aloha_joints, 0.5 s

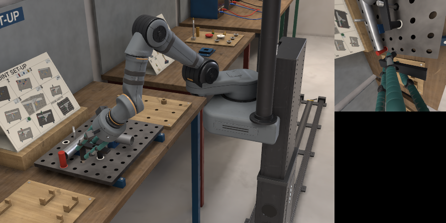R joints -35 -30 41 123 95 -45 47, 524 372 130, 68 -1 -73, -63 -52 -58, 35. Torso joints 860. Base. Camera -300 1414 917, 38 -81 -45, -91 -41 -4
[-0.612, -0.522, 0.719, 2.148, 1.658, -0.790, 0.822, 0.27, 0.860, 0.000, 0.000, 0.000]

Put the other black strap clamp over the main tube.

[-0.507, -0.371, 0.525, 2.133, 1.674, -0.627, 0.427, 0.19, 0.860, 0.000, 0.000, 0.000]
